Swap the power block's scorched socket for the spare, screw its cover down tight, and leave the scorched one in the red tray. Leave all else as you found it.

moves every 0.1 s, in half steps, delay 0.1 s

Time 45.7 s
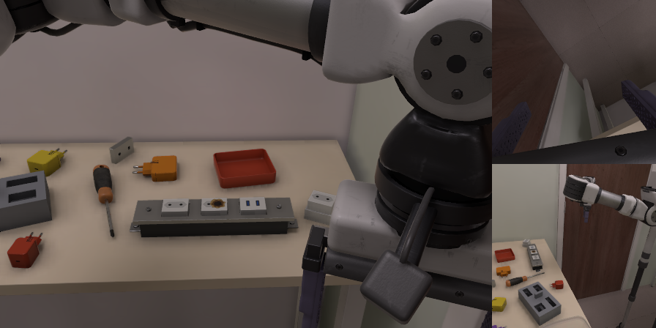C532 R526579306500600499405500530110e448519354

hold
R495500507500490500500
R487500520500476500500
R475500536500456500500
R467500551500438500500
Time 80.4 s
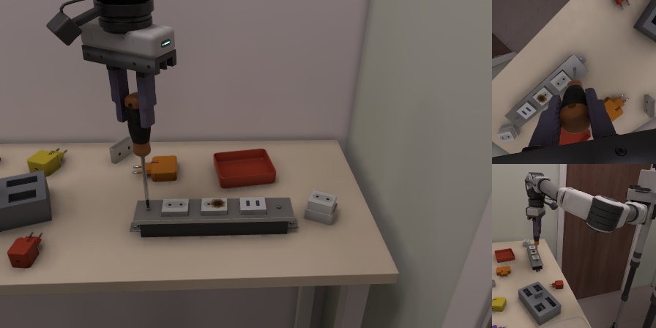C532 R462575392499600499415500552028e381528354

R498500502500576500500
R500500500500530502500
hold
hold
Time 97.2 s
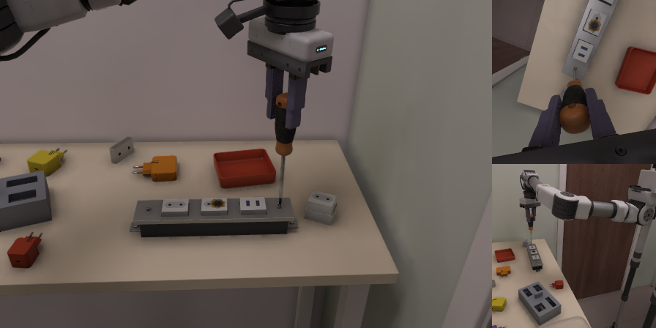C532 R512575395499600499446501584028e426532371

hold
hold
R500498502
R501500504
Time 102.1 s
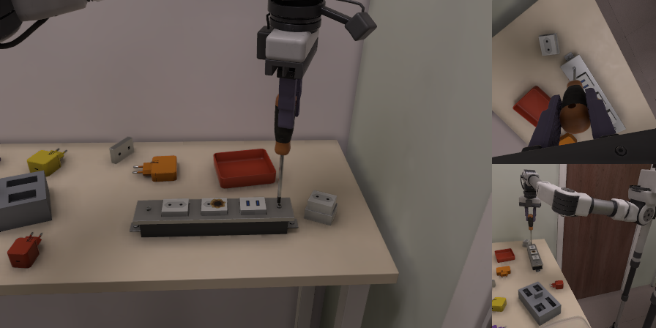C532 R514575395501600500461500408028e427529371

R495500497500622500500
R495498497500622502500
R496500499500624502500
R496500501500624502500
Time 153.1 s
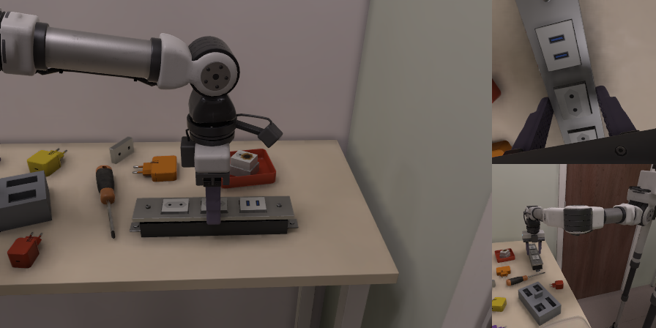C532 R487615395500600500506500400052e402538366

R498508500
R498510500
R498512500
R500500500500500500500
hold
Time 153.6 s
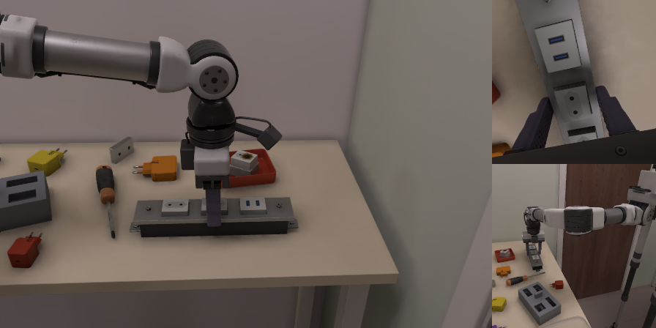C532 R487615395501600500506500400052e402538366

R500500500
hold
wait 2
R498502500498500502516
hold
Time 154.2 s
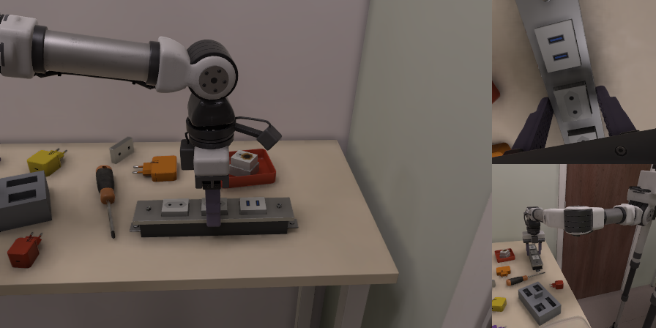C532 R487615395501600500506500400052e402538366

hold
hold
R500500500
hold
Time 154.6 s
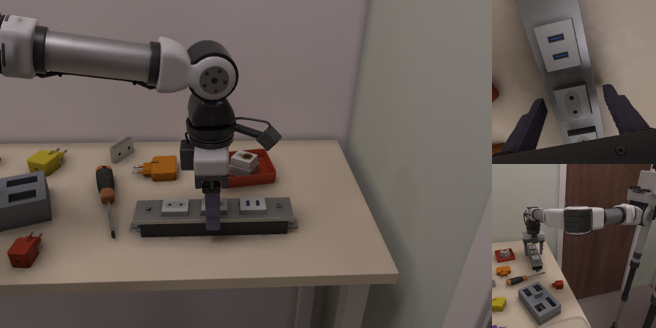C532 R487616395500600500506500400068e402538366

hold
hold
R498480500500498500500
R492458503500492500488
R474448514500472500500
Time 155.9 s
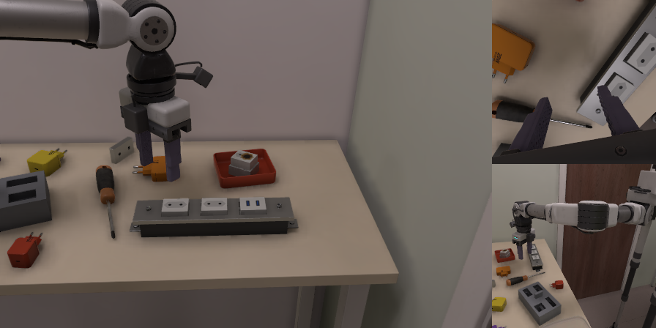C532 R463604408500600499579499439056e388531359

R427498540502426500500
R427496540502426500500
R427498542500426500500
R431502540500428500500
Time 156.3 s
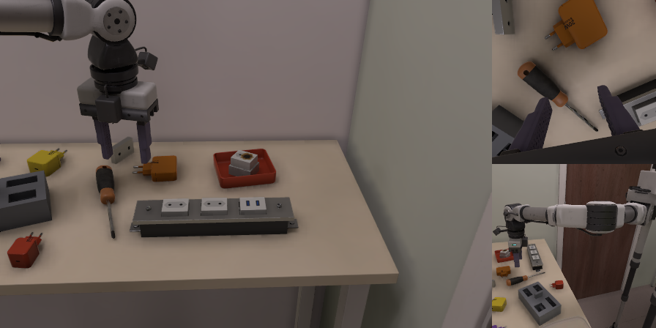C532 R448604417501600499599499488056e382530355

R436510535500434500500
R459524524500458500500
R481536511500482500500
R496528503
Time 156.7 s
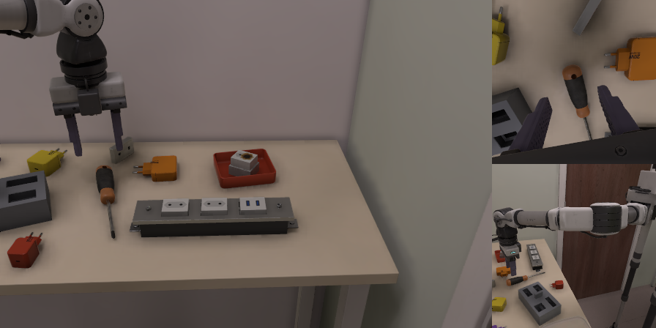C532 R436606424501600499595499532056e380531354

R498512500
R500500500502500500500
hold
hold
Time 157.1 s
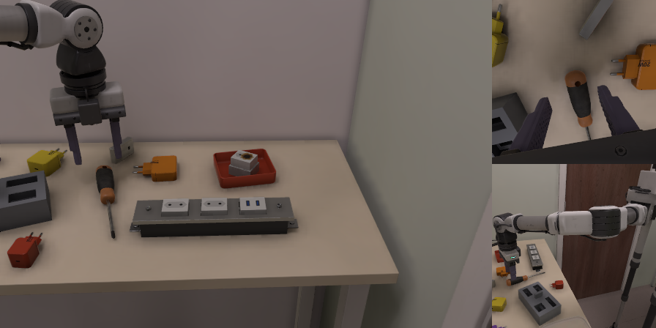C532 R435610424501600499594499533056e380533354

R506516499500502500489
R510532499
R510544499
R504544499
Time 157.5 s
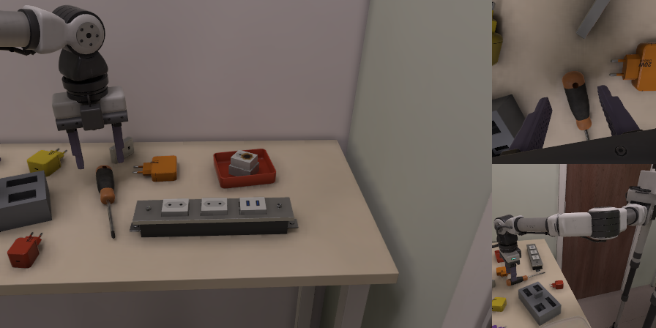C532 R436613424501600500594499533056e380535355

R500540500
R500534500
R500522500
R500508500
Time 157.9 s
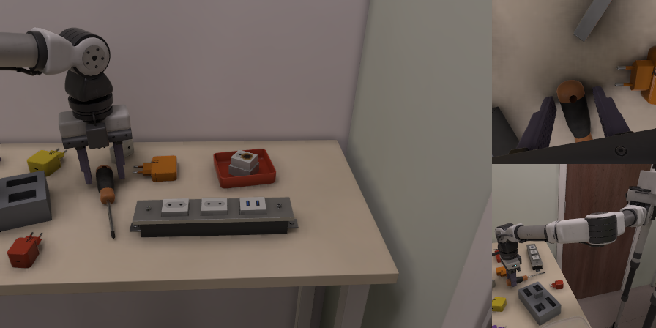C532 R437622424501600499594499533045e381539355

hold
hold
R500500500500500500493
hold
hold
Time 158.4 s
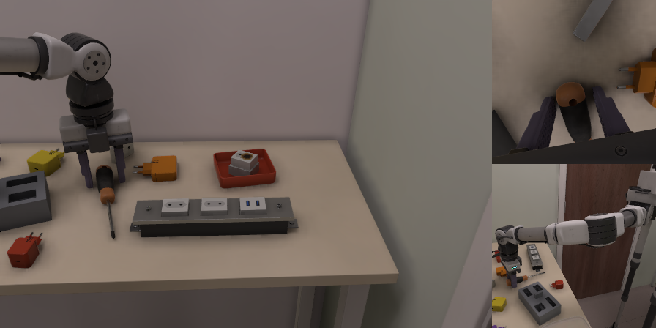C532 R437622424501600500594499533045e381539355

R500500500500500500493
hold
R500498500500500500493
hold
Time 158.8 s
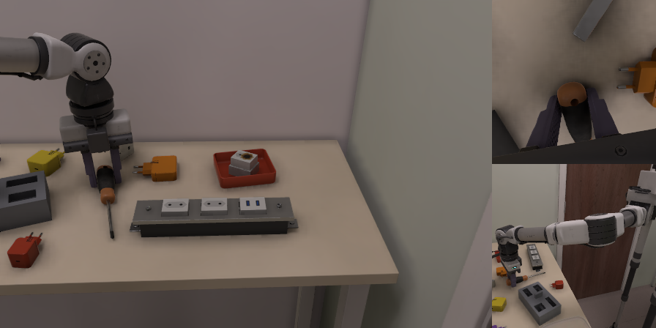C532 R437622424501600500595499533030e381539355

hold
R500500500
R500500500500500500493
R500500500500500500504
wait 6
R500476500
R502446500500502500500e495480497
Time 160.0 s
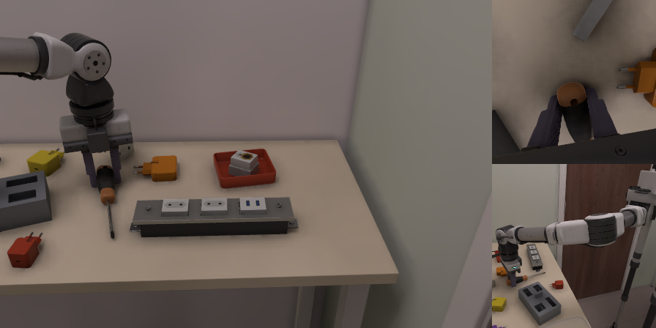C532 R437622424501600500595499533030e381539355

R513412504508504503500
R530396510517508506500
R551402519530512510500
R568422527540516513500
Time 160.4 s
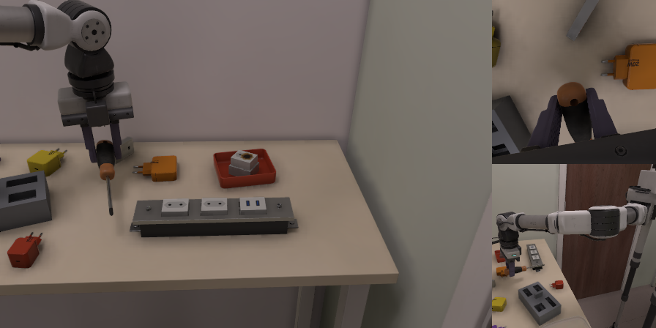C532 R439606425499600506595499530030e380531354

R579436529546520512500
R581440529548520510500
R581440529547520508500
R579448529547518506500
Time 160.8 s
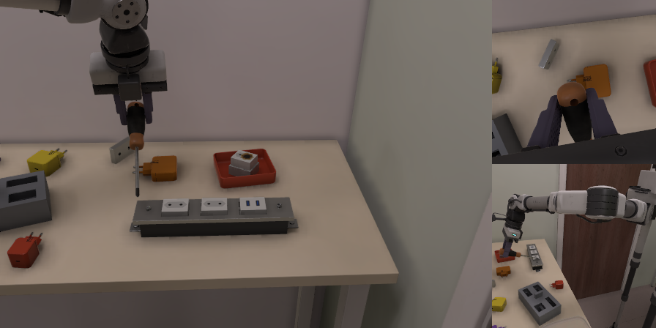C532 R455592431494593537599499517030e386520356

R564482523539516505500
R545520516527512502500
R523548505514506500500
R509552495
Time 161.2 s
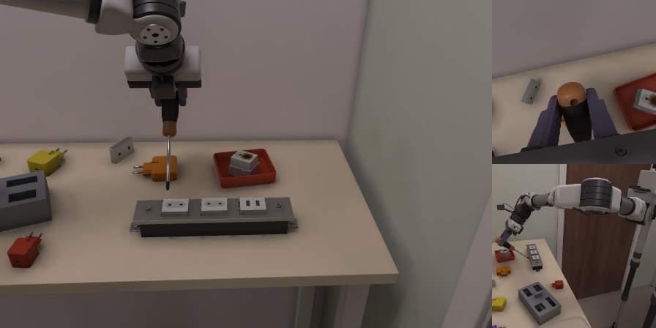C532 R468589436497578562600499505030e392520359

R501534480
R500512470496500501500
R499494466492500499500
R500484470488498500500
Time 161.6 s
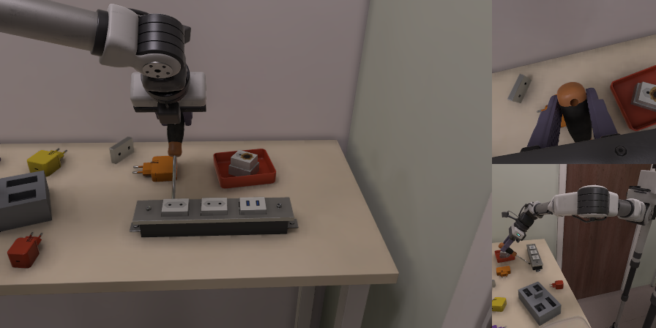C532 R469595432498578563600499505030e391522359

R502480467480498499500
R504480467471500498500
R502480469465500499500
R502480467461500497500
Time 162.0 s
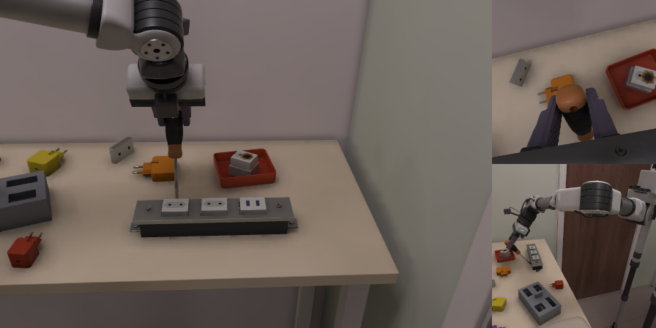C532 R469591425498586550600499505030e390518358

R503478465457500498500
R503480461455500496500
R502482459455500496500
R502484457455500498500
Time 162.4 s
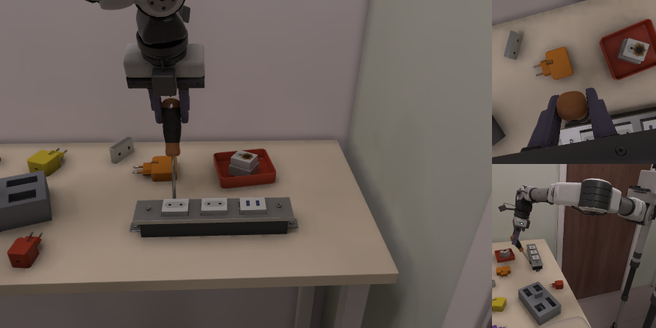C532 R470587419499596527600499506029e392517358

R504484457457500498500
R504486457459500498500
R501490464465500497500
R502492471473500498504
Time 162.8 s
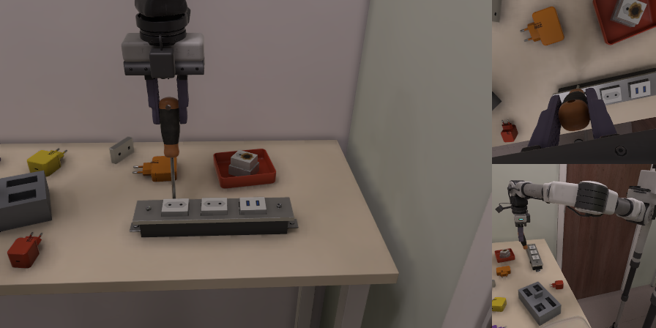C532 R470584410501600497600499506029e395519360

R502494484484500500500
R501498494492500501500
R499500496
hold
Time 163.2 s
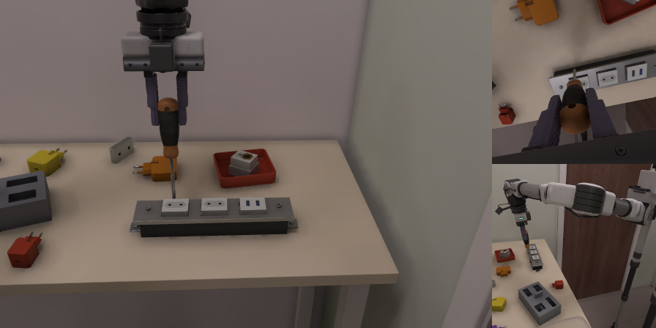C532 R471583407501599486600500506029e396521361

hold
hold
R500486500504500501490
R498470500514498500500
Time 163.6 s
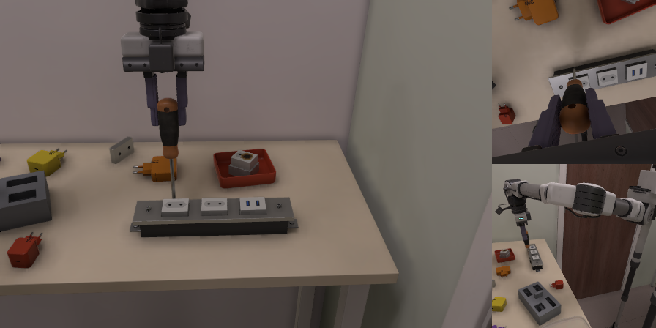C532 R470583407501599486600500506028e396521361

R497444492518486501500
R495432480519468503500
R492450475510438503500e476466475
R486480474504412501500e475494483
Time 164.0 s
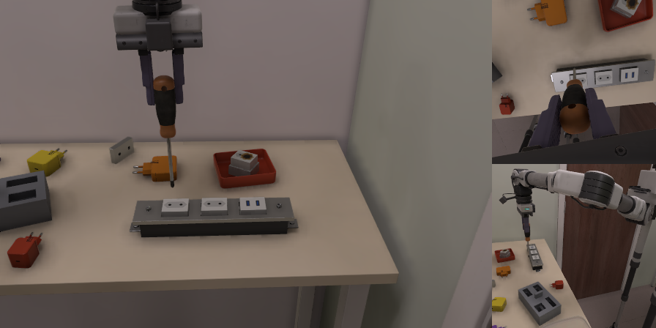C532 R470571404501600499598500521028e393513357

R485500476500400500500e477494483
R487500476500398500500e478502487
R485498476500396500500e478502487
R485500478500398500500e479490483
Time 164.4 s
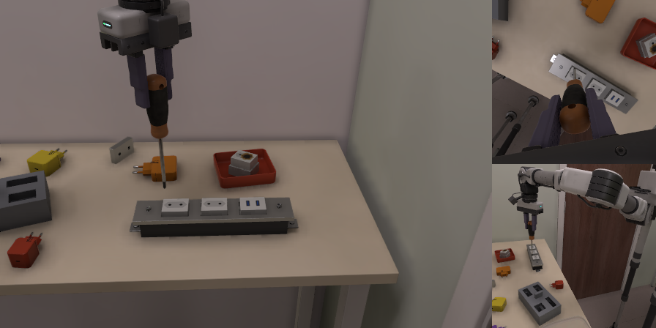C532 R467570399501600500560500580028e388511354

R485500478500400500500e485472478
R487500478500408500500
R490500483500428500500
R492500489500450500500
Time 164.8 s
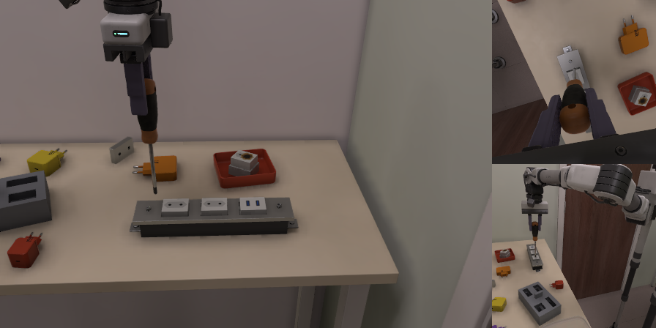C532 R464570394501600500497500600028e384507350

R495498495500472500500
hold
hold
hold
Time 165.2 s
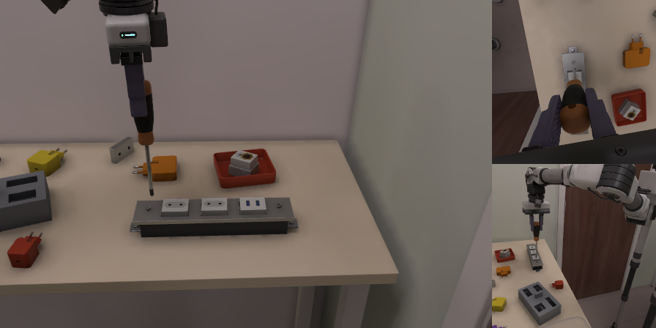C532 R463570394501600500479500598028e384504348

R496512501
R490524499
R490526499
R496520501500500502500
R500520500
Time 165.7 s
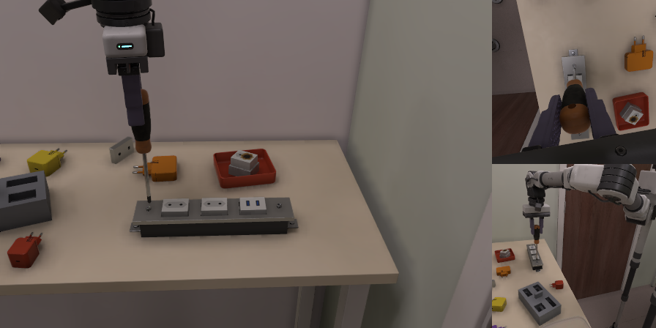C532 R461574393501600500480500598028e383506348

R502524500500508500500
R500518502500548500500
R501518504500594500500
R501518506498618500500e488548512
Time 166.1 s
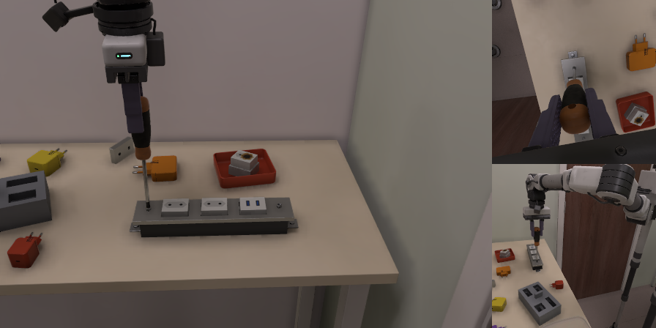C532 R461576393499600501492499600028e383507349

R501518506498624498500
R501518506500624498500
R503518504500624498500
R503518504500624500500
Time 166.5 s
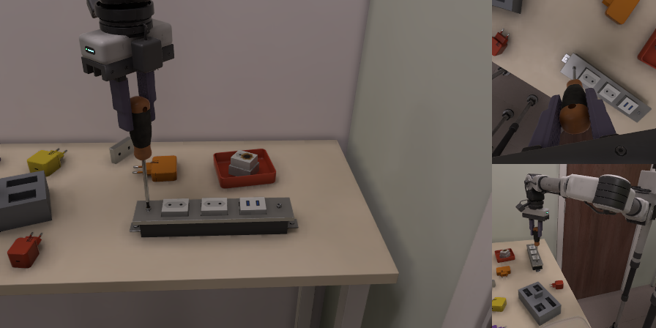C532 R462576394500600500570500571028e382515351

R505518503500624500500
R504518501500624500500
R504518501500624500500
R502518502500624500500e495538507
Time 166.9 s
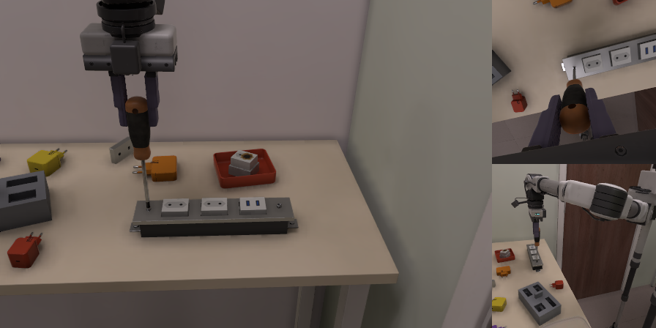C532 R462576394500600500600500492028e382520353

R502518502500624500500e497536506
R502518500500624500500e499534506
R502518500500624500500
R502518500500624500500
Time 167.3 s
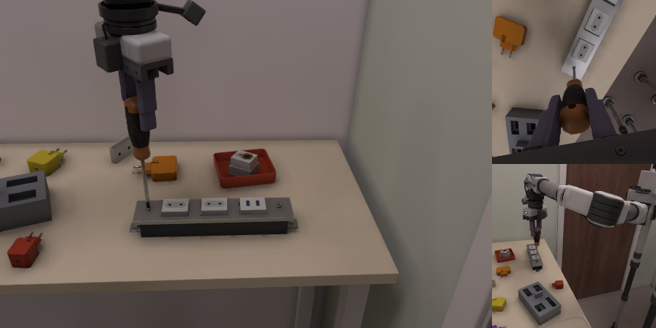C532 R463576394500600500558500418028e382525354

R500518498500624500500
R500518498500624500500
R500518498500624500500
R498518500500624500500
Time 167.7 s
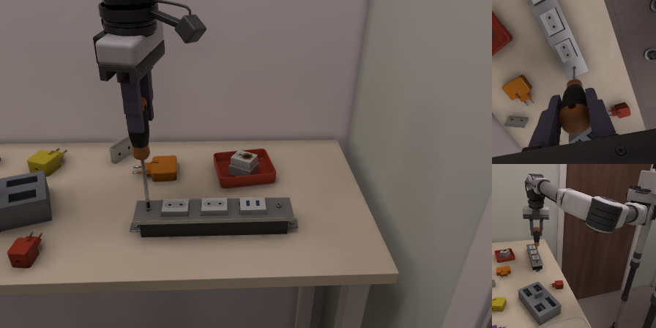C532 R463576393500600500474500403028e382529355

R498518500500624500500
R496518501500624500500
R498518500500616500500
R498518502500576500500e494508497
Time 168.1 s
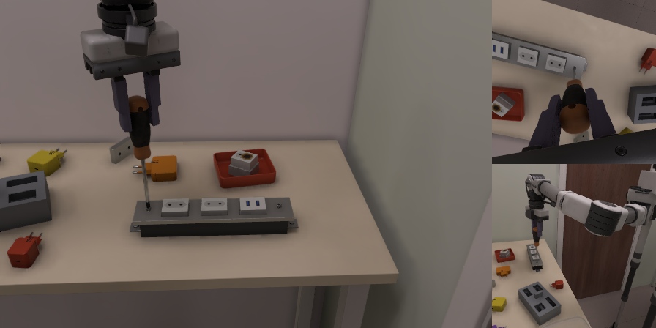C532 R463576393500600500405500468028e381532355

R500518502500532500500e498502498
Re498504498
hold
R498516502
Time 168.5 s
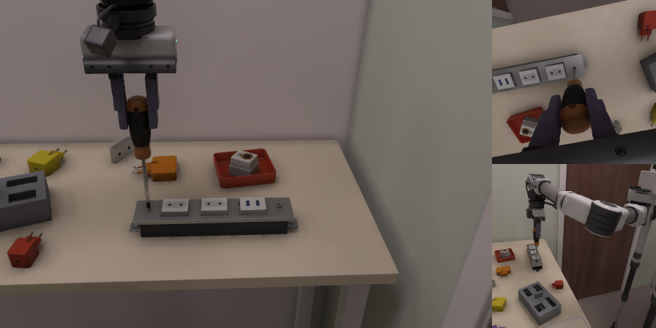C532 R463576393499600500400499490028e381531355

R498506502
R498496502500492498500
R500492502502452500500
R500492502502408500500
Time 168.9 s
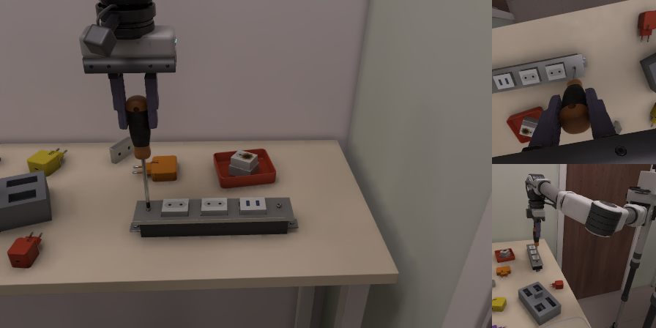C532 R462576393500600499401500488028e381531355

R502496502502384500500
R503500504500378498500
R503502504500376498500
R501500504502378498500
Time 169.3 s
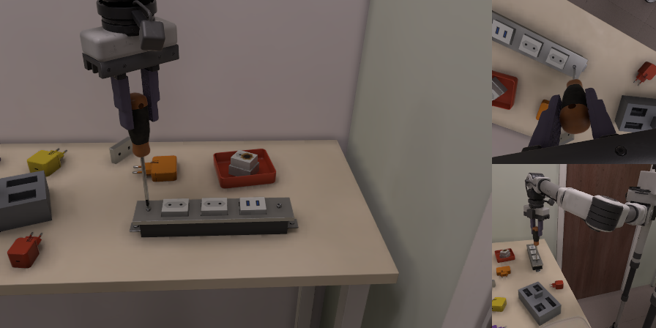C532 R463576393500600500435499424028e381527354

R500500502502378498500
R500500502500378498500
R500500502500378500500
R499500504500378500500
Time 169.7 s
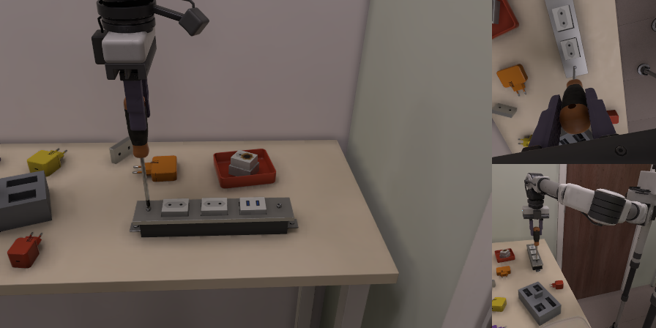C532 R463576394500600500516500401028e381522353

R498500502502378500500
R496498503502376498500e499476492
R496500501500376498500
R496500501500378498500
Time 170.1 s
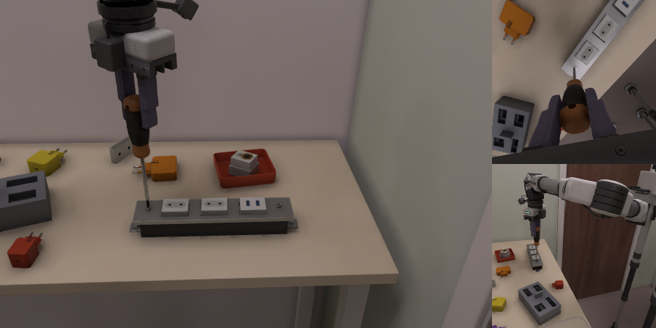C532 R462576395500600500586500449028e382517352

R496500499500378500500
R496500499500378500500e499486494
R496500499500378500500e498502500
R498500498500378500500
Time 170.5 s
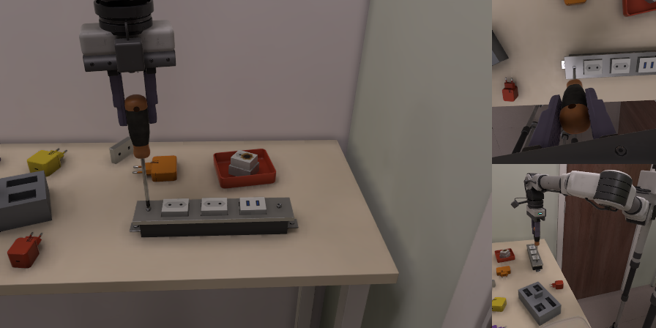C532 R462576394500600500590500544028e382512350

R499500496502376500500e498504500
R499500496502376500500
R500500498500378498500e501490496
R500498498500386498500
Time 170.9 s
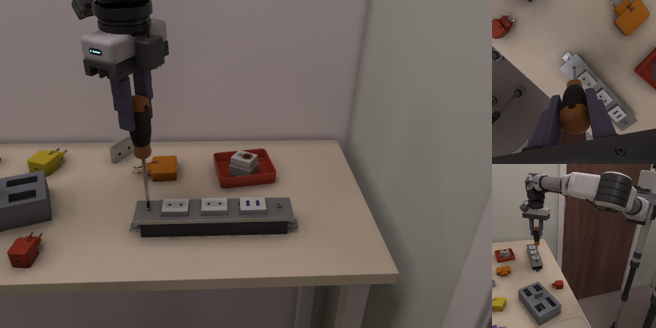C532 R461576394500600501534500594028e381512350

R500500498500426500500
R500500498500470500500
hold
hold
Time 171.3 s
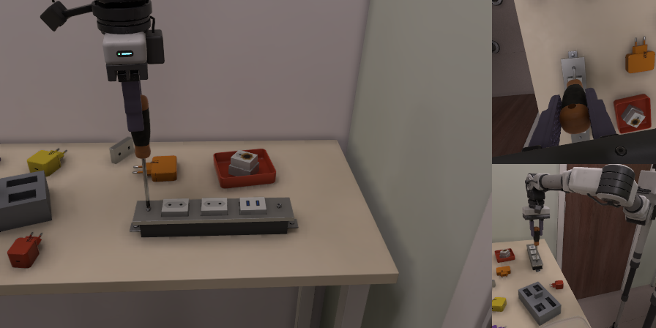C532 R461576394500600500480500598028e382508349

hold
R502500498
R502506498
R500514500500508500500
R500512502500548500500
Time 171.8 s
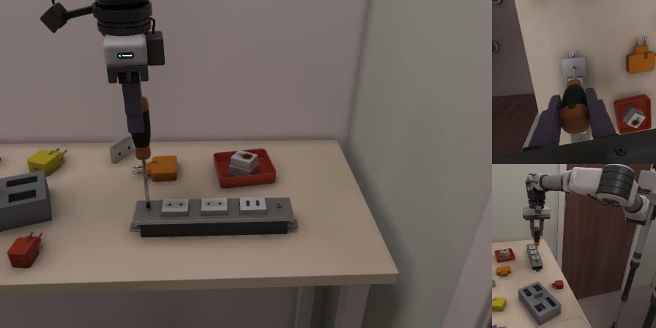C532 R461576393500600500482500598028e382508349

R500512502500592500500
R501512504498618500500
R501512504498624500500e494544513
R503512504498624500500e491546511
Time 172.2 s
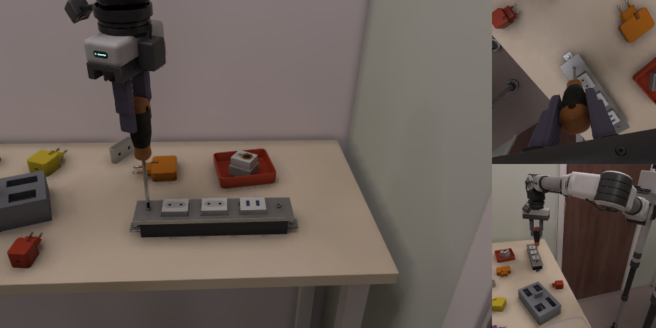C532 R461576394500600500543500590028e382512350

R502512502500624500500
R502512502498624500500
R502512502498624500500
R502512502498624500500
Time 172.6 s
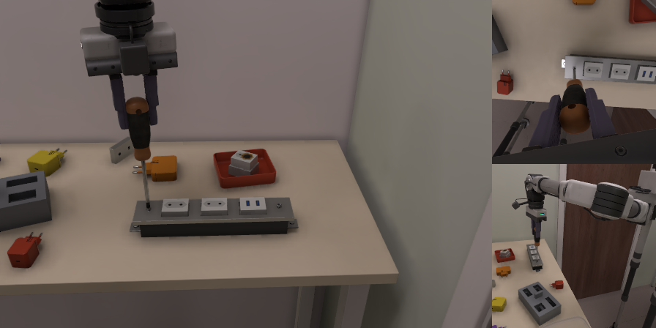C532 R462576394500600500597500525028e381519352

R502512500498624500500
R504512499498624500500
R504512497500624500500
R502512498500624500500
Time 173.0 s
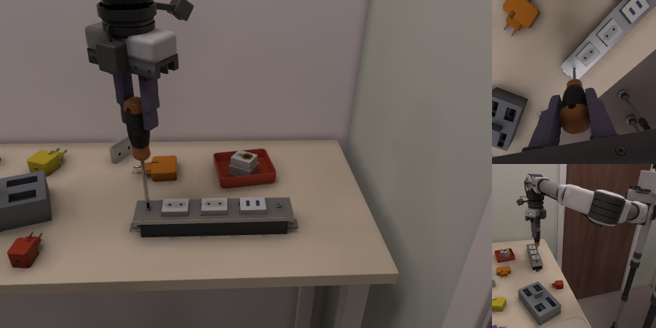C532 R463576394500600500581500442028e381523354

R502512498498624500500e497532505
R502512498498624500500e501530506
R499512496498624502500e499530504
R499512496498624500500e501526504
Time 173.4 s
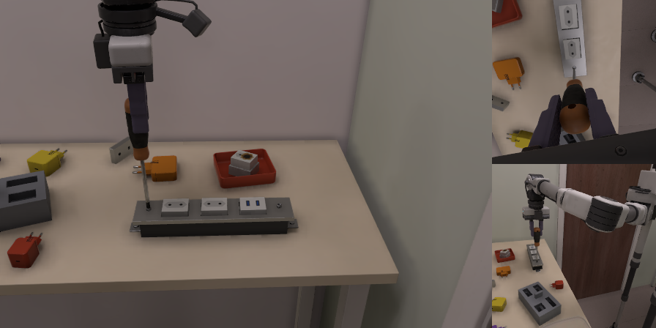C532 R463576393500600500507500400028e381528355

R498512498498624500500
R498512498498626500500
R498512498498626502500
R498512498498624502500e493492495
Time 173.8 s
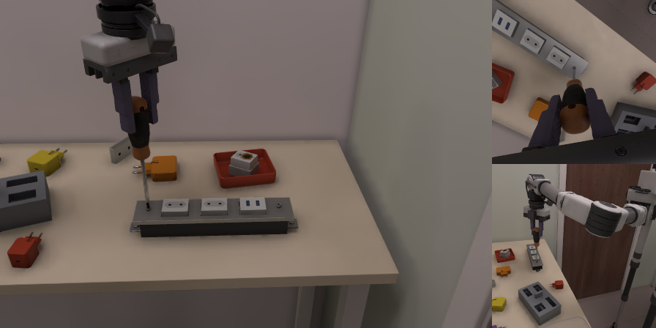C532 R463577393500600500428500431028e381532355

R496512499498616500500e493486493
R496512501500576500500
hold
hold
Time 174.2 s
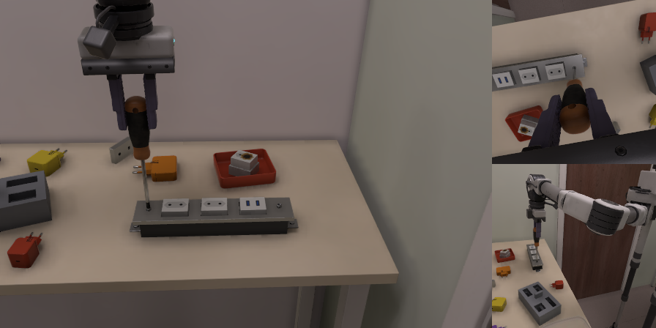C532 R462577393500600500401500490028e380530354

hold
R500500500
R502490502500494500500
R502488502500452500500
R502492500500408498500
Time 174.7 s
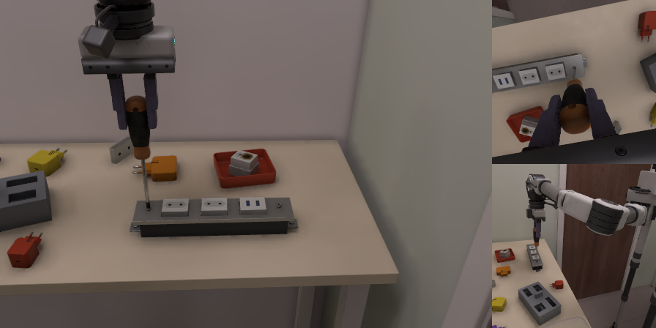C532 R462576393500600500401500488028e381529354

R502500500500384498500
R502500502500378498500
R503498504500378500500
R503500504500378500500
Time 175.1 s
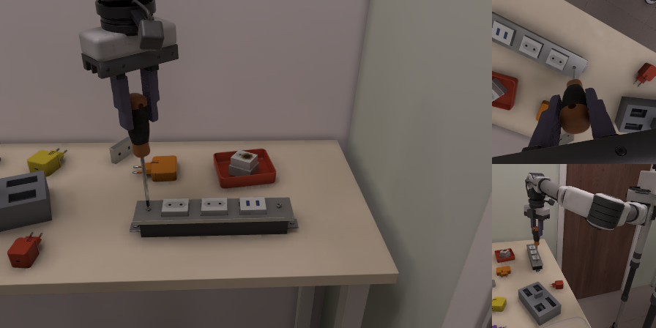C532 R463575393500600500435500424028e381525354

R501500504502378498500
R501500504502376498500
R498500502502376498500
R498500502500378500500
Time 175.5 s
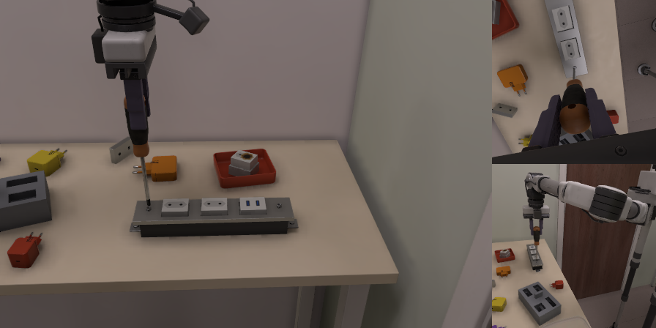C532 R463575394501600500527500404028e382518352

R498500502500378500500
R498500502500378500500e503474494
R496500501502378500500
R496500501502378498500e501482494
